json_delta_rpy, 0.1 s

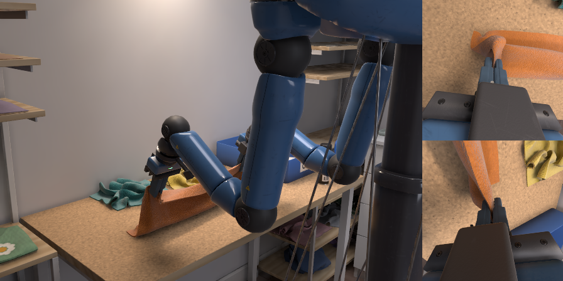R 541 -197 119, 43 0 -90, 90 0 43, 8. L 510 213 142, 42 0 -91, 0 -100 0, 5. Base. Camera -452 937 615, 69 -68 -26, -70 -71 1

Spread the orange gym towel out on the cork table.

{"right": {"position": {"x": -10.1, "y": -0.2, "z": -8.3}, "rotation": {"roll": -0.1, "pitch": 1.5, "yaw": 0.0}, "grip": 0.06}, "left": {"position": {"x": -12.4, "y": -0.4, "z": -11.0}, "rotation": {"roll": -0.1, "pitch": 1.7, "yaw": 0.0}, "grip": 0.00}}
